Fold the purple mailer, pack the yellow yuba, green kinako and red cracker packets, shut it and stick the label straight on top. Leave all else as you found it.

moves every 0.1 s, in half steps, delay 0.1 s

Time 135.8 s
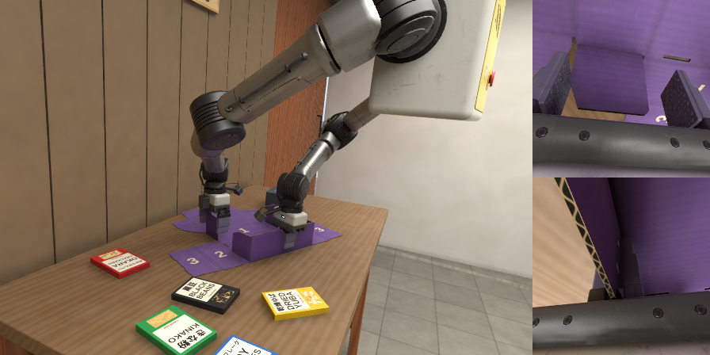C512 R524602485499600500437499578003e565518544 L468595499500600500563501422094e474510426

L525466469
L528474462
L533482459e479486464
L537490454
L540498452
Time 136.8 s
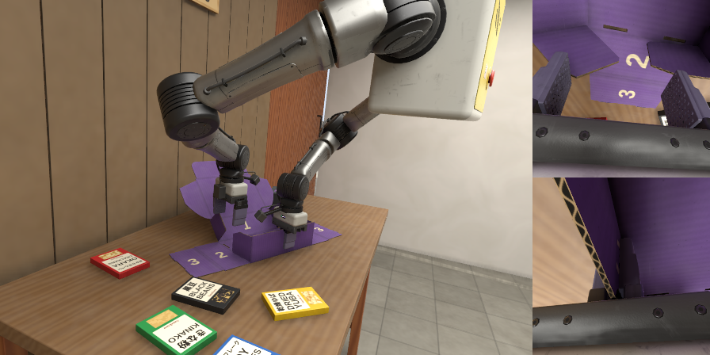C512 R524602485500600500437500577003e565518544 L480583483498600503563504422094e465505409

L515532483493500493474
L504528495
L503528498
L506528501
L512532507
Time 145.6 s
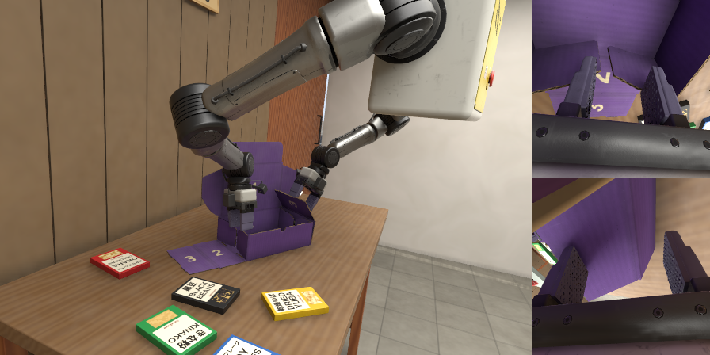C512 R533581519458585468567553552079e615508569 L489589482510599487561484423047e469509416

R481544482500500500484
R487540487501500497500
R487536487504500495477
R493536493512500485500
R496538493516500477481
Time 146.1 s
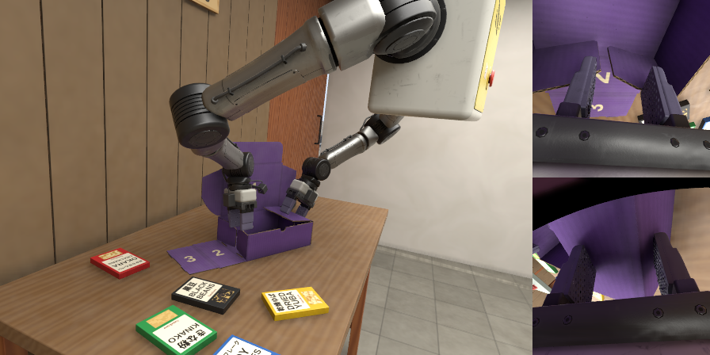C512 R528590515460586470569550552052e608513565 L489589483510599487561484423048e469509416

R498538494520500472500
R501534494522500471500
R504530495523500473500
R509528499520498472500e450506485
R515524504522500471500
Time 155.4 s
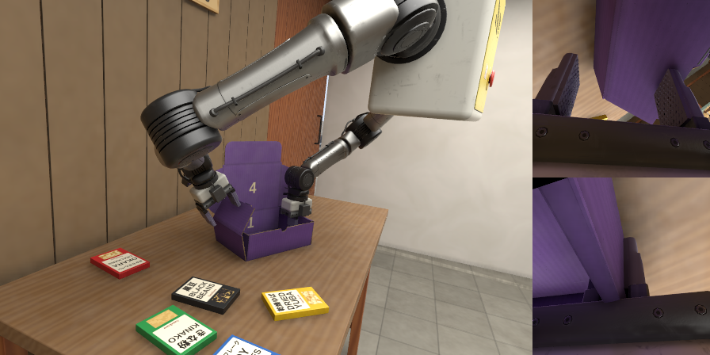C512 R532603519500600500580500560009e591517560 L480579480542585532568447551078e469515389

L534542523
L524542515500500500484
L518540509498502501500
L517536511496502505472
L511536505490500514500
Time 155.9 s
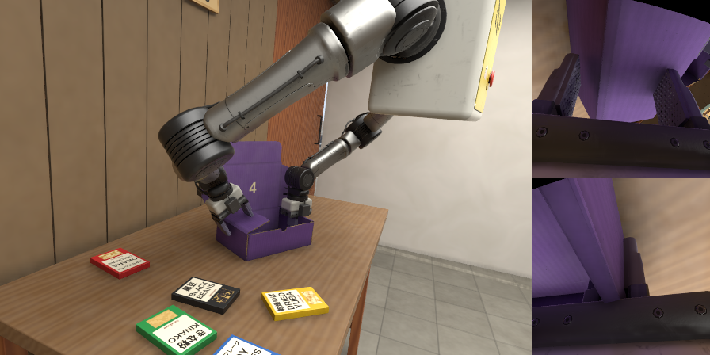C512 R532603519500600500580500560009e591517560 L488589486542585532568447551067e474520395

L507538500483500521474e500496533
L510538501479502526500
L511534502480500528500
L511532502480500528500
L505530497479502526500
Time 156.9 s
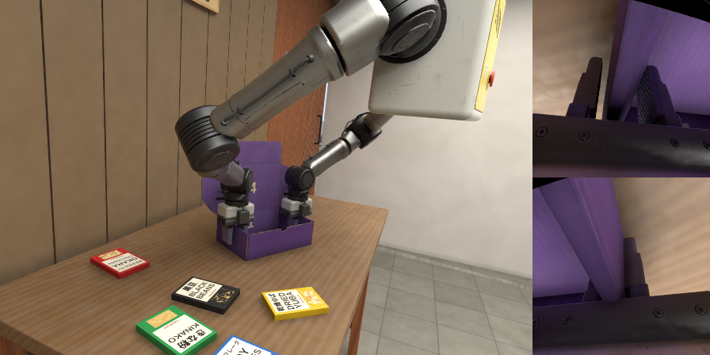C512 R533603519500600500580500560009e591517560 L484600483497600498580504560038e475519411

hold
L487506487497500507490
L488506489497500507490
L488508489496500508490
L489508491496500508490
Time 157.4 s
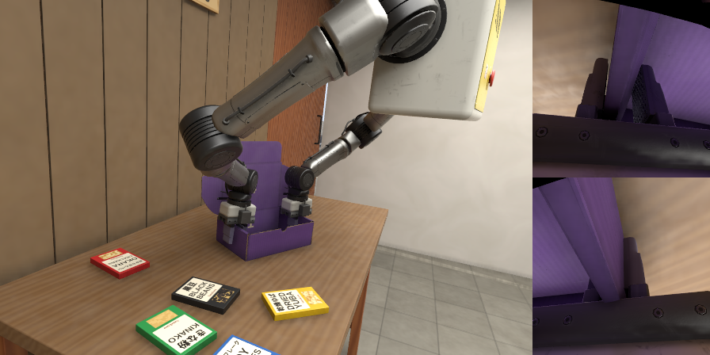C512 R532603519500600500580500560009e591517560 L484600483492599493580511560027e475518413

L491508489496500508490
L492508491496500508490
L494508492499500503490
L497506495506500494491
L501506497509500489493e493498486
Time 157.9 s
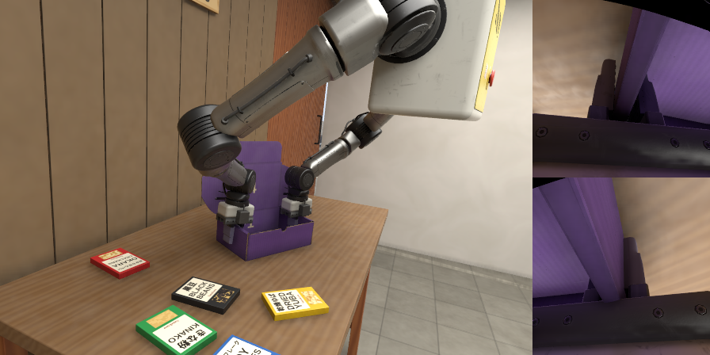C512 R532603519500600500580500560009e591517560 L483600482494600495580508560012e475518411

L501504497509500489494
L499504496504500495495
L499502496502500499495
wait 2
L499506496500500500509
L499510496
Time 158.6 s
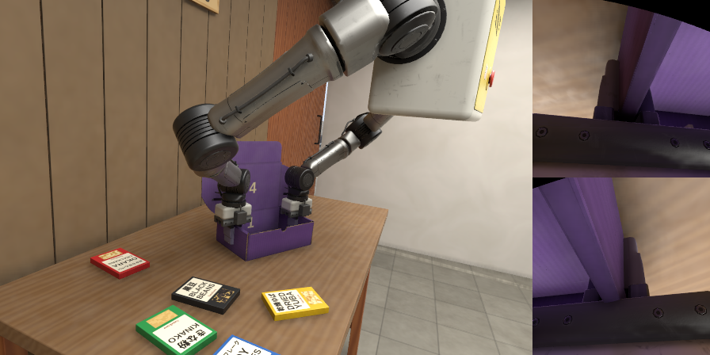C512 R532603519500600500580500560009e591517560 L483600482500600500580500560009e474518409

L499514496
L499518496
L499520496
L499520496
L499520496
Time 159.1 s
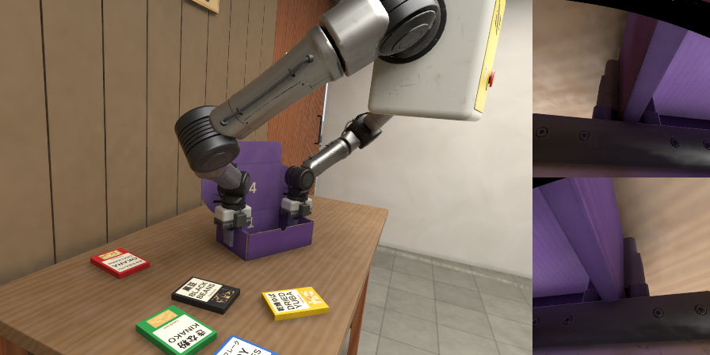C512 R532603519500600500580500560009e591517560 L483602482500600500580500560010e475519410

L498520494
L498516494
L500512493
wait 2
R502506499 L501506497
R502500499500498500511 L500502500498500501511
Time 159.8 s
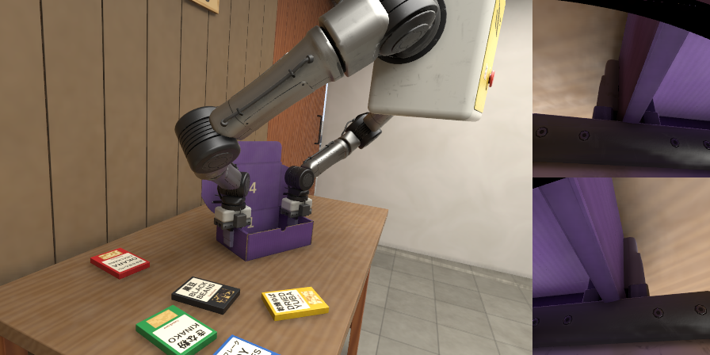C512 R532603519500600500580500560009e591517560 L483602482500600500580500560010e475519410

L500500500
hold
hold
hold
hold
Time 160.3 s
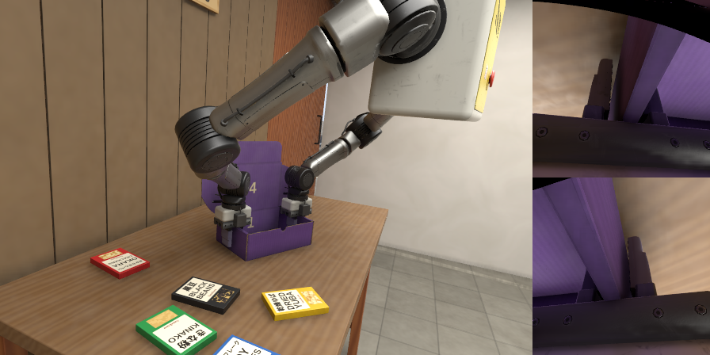C512 R533602519500600500580500560020e591517560 L483602482499600500580501560021e475519410

R502500499 L502500499501500497540
R502480499 L502482499501500497540
R502454499 L500456500500500500540
R498422501 L501426502500500500540
R498404504500500500480e507454532 L503410498500500500540e467458483
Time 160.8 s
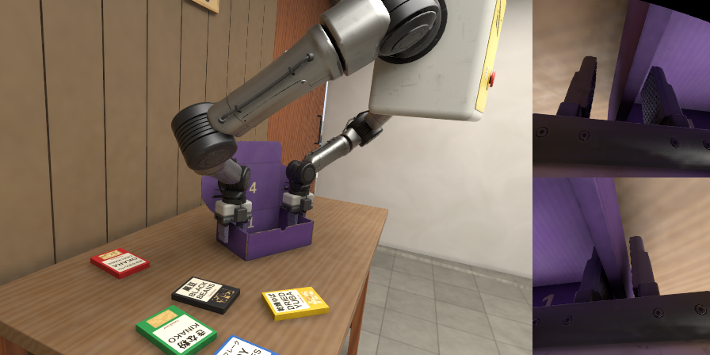C512 R533593519500600500579500561020e593513563 L483594482500600500580500560056e472516408

R501402502501492502500e501450531 L509422482500492500538
R508412502503484501500 L518444466500482500500
R514422503503474498500 L533474449499472498500
R517426503505466497500 L541492439500466500500
R516428506506462498500 L542500434500462500500
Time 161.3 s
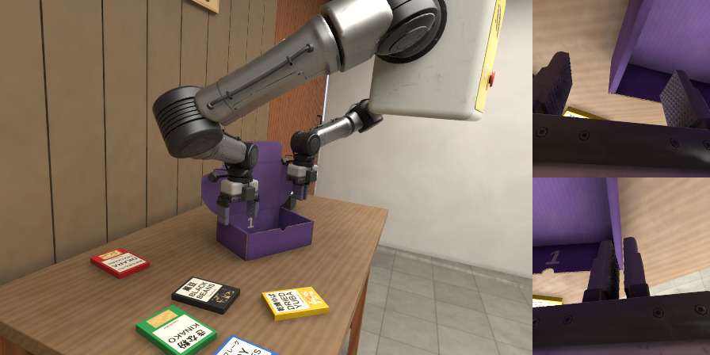C512 R535570520500600503568498574000e594501570 L489581473500600500568500574094e468512397

R518430505506460498500 L543502431500462500500
R516432506506460498500e503450522 L546504431499462498500
R516430506504462499500 L546502431499462498500
R514428507504462499500 L542502434500462500500e513510443
R512430507506462498500 L543502431500462500500
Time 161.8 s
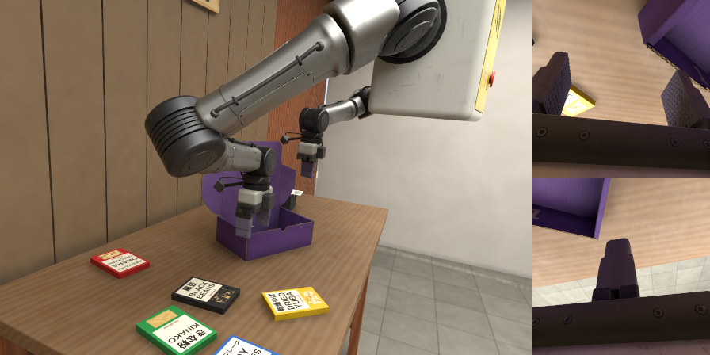C512 R539551521499600507538494592000e596489576 L501581455500600500538500592094e471516381

R504430507506462498500 L543502431500462500500
R499430506506462498500 L543502431500462500500
R492430506506462498500 L544502432500462500500
R486432507506462498500 L544502432497462499500
R481438508506464498500 L543502431497462499500e525502443
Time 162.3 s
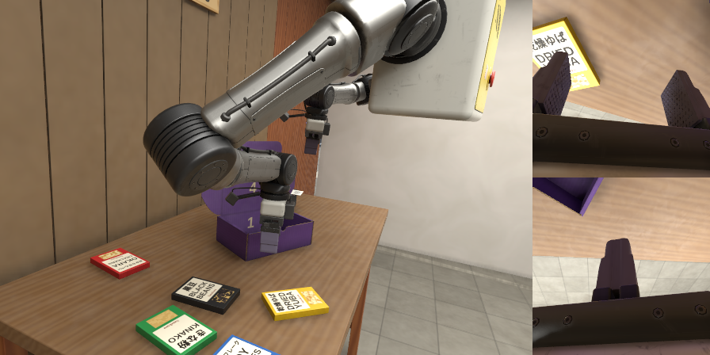C512 R539533523496599512504488599000e594477578 L512581437500600500504500600094e477519365

R477444508504466499500 L544504432500462500500e526498442
R469450511504464499500 L542504434500462500500e529498442
R463458517506462498500 L542510436500464500500e530500444
R456470524507462500500 L534524446500470500500
R449480529504462499500 L526540459500478500500
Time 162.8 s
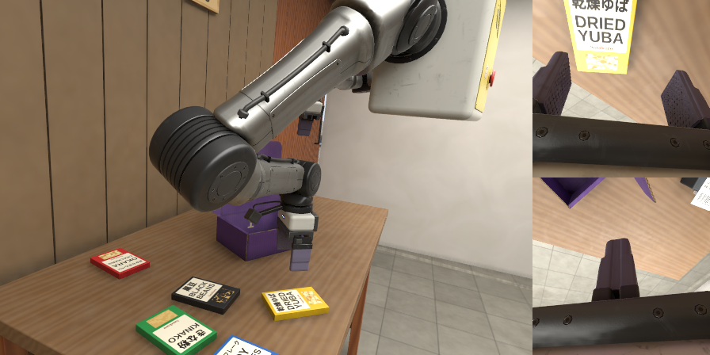C512 R530521527492599515471483594000e591468578 L523584420500600500472500596094e485519350

R446492534504462499500e486482497 L516550477500488500500
R443500538507462500500e482488495 L506550491
R447506535507466500500e482494495 L502532499
R454508528504472499500e486494497
R472504516503484501500e492496498
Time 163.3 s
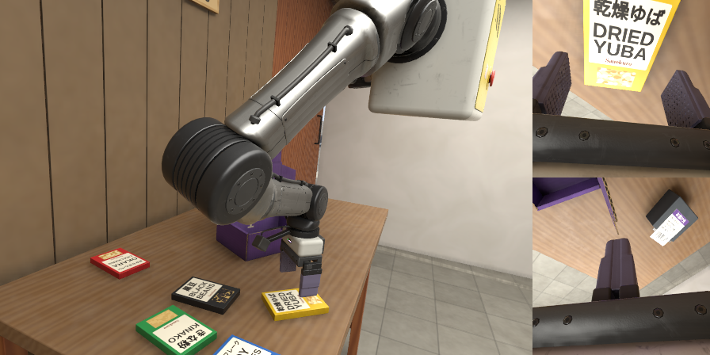C512 R517521535488598516443480580000e586465577 L525593417500600500467500594094e488521349

hold
L498500501
hold
hold
hold
hold
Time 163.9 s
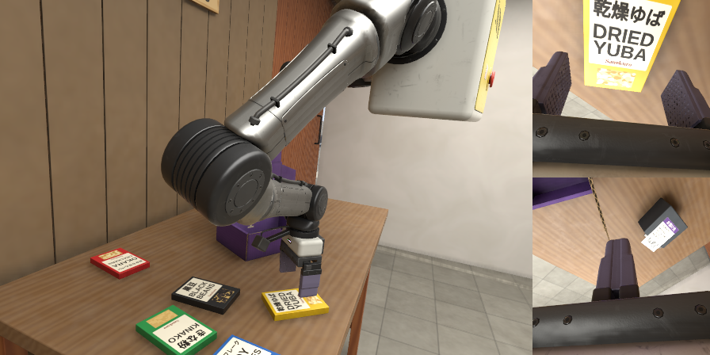C512 R515521536487598517441479578000e586465577 L525593417500600500467500594094e488521349

L498500501
hold
hold
hold
L502518499
L502538499
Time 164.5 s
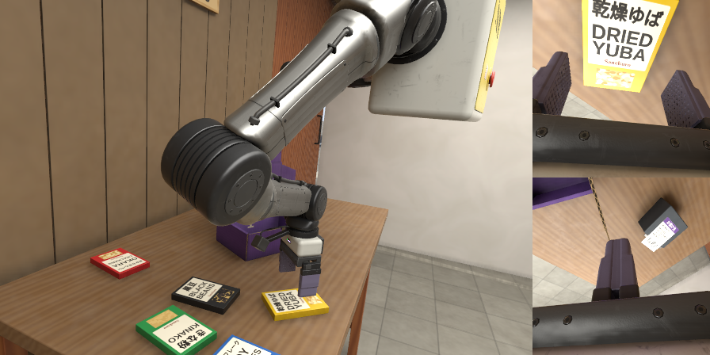C512 R515521536487598517441479578000e586465577 L524594417500600500467500594094e488521349

L501550497
L499552498
L499544498e505510511
L500530500
L498514501
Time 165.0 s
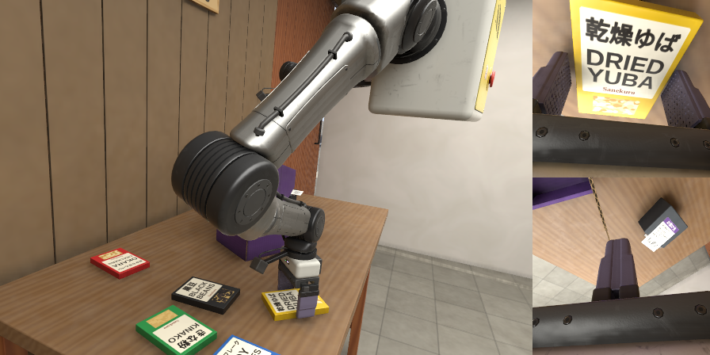C512 R515520536487598517441479578000e586465577 L524606417500600500467500594094e490525351

L502506499
hold
L500500500500500500497
hold
hold
hold
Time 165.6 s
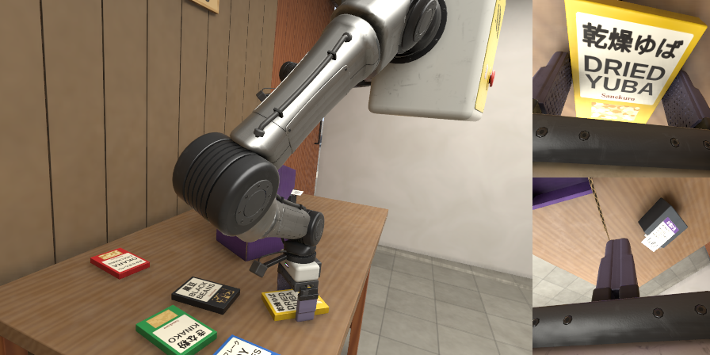C512 R515521536487598517441479578000e586465577 L524607417500600500467500594091e491525351

L500500500500500500497
hold
L500500500500500500497
hold
L500500500500500500497
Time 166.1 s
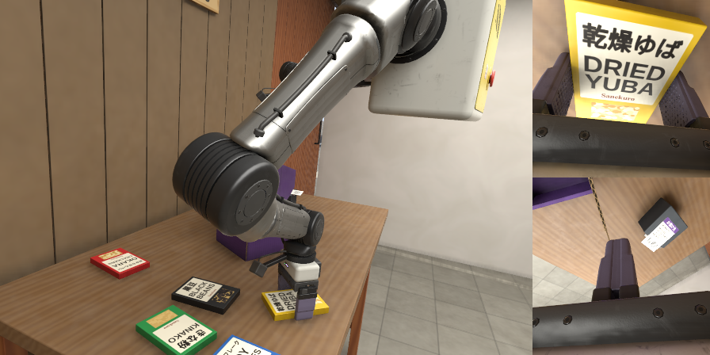C512 R515521536487598517441479578000e586465577 L524607417500600500467500594084e491525351

hold
L500496500
L500478500
L500454500
L500426500500500500497
L499406503e478470488
L496404519500498500500
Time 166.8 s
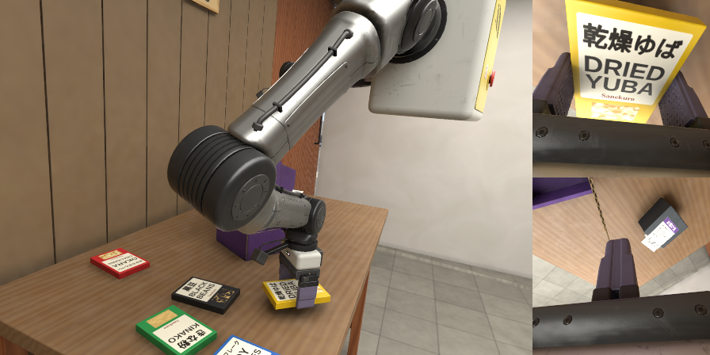C512 R515521536487598517441479578000e586465577 L525595417500600500467500594084e488521349

L490416540500496500500
L486442569500492500500
L481468591500488500500
L477486606500488500500e485536594
L476492609500488500500e489532599
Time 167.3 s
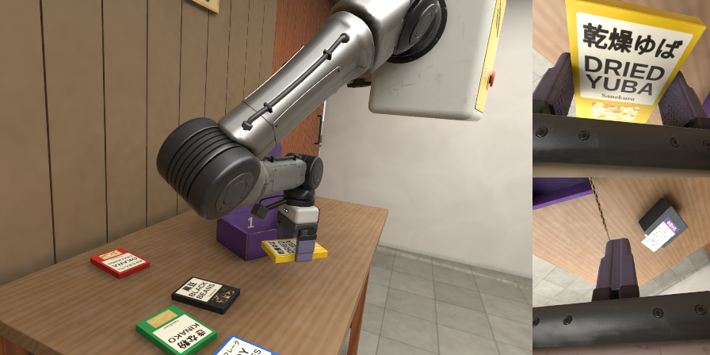C512 R515521536487598517441479578000e586465577 L521579432500600500461500592084e484525363

L472496607500488500500e492526596
L471498605500488500500e496520592
L466500604500488500500e497514590
L463498604500488500500e500510587
L460500603500488500500e501506585
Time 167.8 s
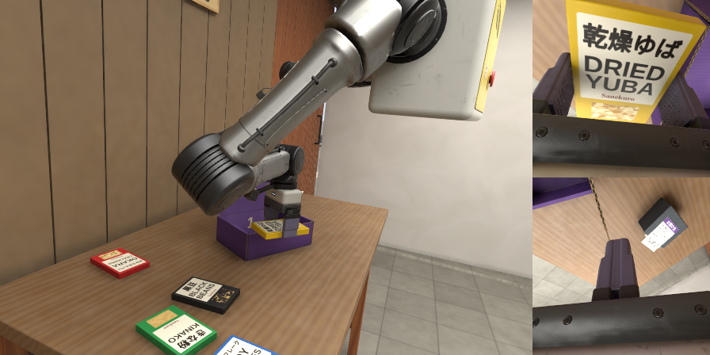C512 R515521536487598517441479578000e586465577 L513578460500600499451501587084e482530387

L462500602501488502500e501502585
L459500601501488502500e504498586
L462502602500490500500e509494585
L479506598502490499500e516496585
L500512591503492501500e524498583
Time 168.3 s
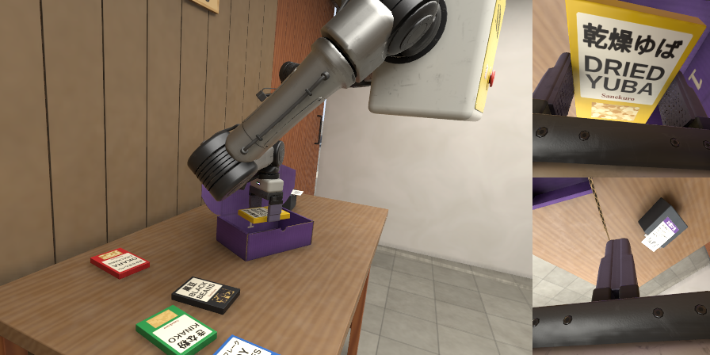C512 R515521536487598517441479578000e586465577 L504579484500600499443501582084e484529406

L519516569
L526514547
L520510523
hold
hold
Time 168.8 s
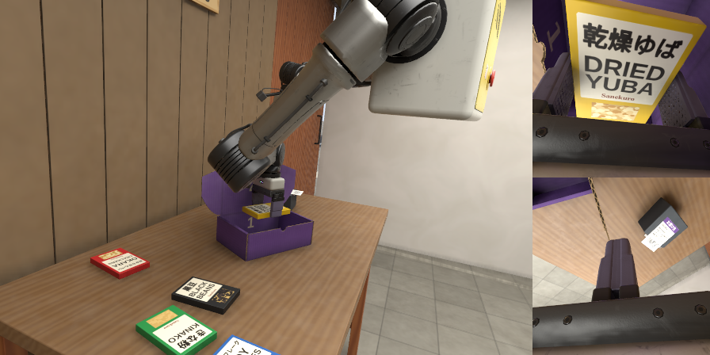C512 R515521536487598517441479578000e586465577 L508582501500600500440500580084e490530421

hold
L500522500
L500544500
L502568499
L500578500
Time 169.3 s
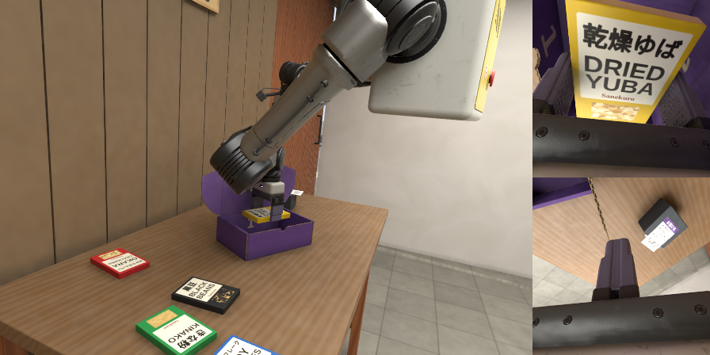C512 R515521536487598517441479578000e586465577 L507588501500600500440500580084e492532421

L500576500e523514509
L500564500
L500546500
L502532499500500500510
L500514500
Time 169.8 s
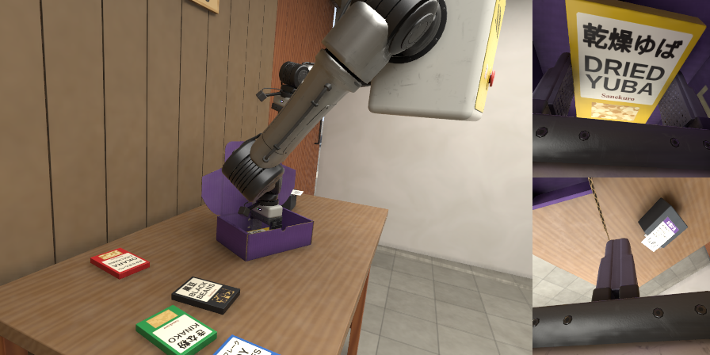C512 R515521536487598517441479578000e586465577 L507605501500600500440500580084e498535423

L498504501
hold
hold
hold
L500496500
